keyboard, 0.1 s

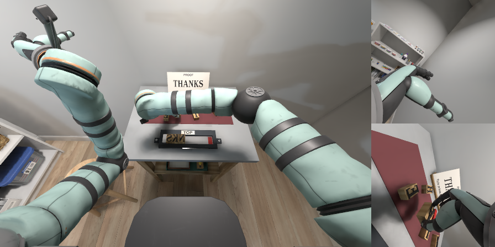R -39 442 363, 52 85 3, -6 0 100, 21, tips 13 16 104, 14 63 106, 6 36 56. L -333 130 342, -21 3 98, 98 0 21, 81, tips 13 10 103, 18 -89 104, 3 -89 105. Base. Head 0 45. Camera 499, 0 83 56, 100 0 0

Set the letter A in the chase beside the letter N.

R> d3 r3 s4 q7 x15
